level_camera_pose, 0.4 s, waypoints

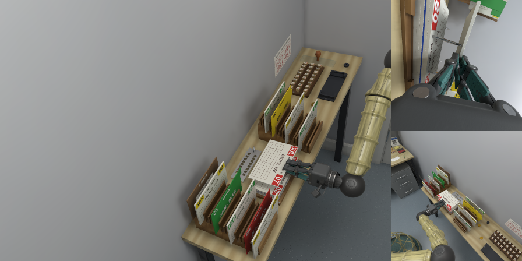R 155 1220 986, -86 2 51, -2 -100 1, 4. Base. Camera 1317, -12 70 71, 99 17 0
R539805496414502551498400501004 B500500500

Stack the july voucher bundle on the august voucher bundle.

R539812496414505550495400502000
